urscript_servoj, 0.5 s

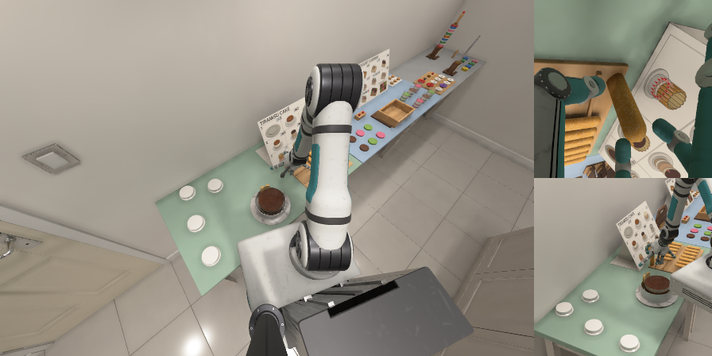R joints 18 39 126 -1 -17 1, 563 -161 76, 50 -16 -85, 81 -27 53, 66, tips 0 -41 147, 109 -35 133, 24 33 146, -24 33 147, -113 -37 129. Torso joints 756. Base. Camera 8 165 888, 51 -17 -84, -31 -95 0
servoj([0.3120, 0.6859, 2.1973, -0.0130, -0.2997, 0.0180])
rq_move(149)
set_thumb([0.000, -0.041, 0.147])
set_index([0.109, -0.035, 0.133])
set_middle([0.024, 0.033, 0.146])
set_ring([-0.024, 0.033, 0.147])
set_little([-0.113, -0.037, 0.129])
set_torso([0.756])
set_base([0.000, 0.000, 0.0000])

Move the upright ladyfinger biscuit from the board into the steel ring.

servoj([0.3095, 0.7520, 1.7978, -0.0029, 0.5318, 0.0285])
rq_move(188)
set_thumb([0.000, -0.028, 0.147])
set_index([0.112, -0.036, 0.129])
set_middle([0.016, 0.022, 0.147])
set_ring([-0.016, 0.022, 0.147])
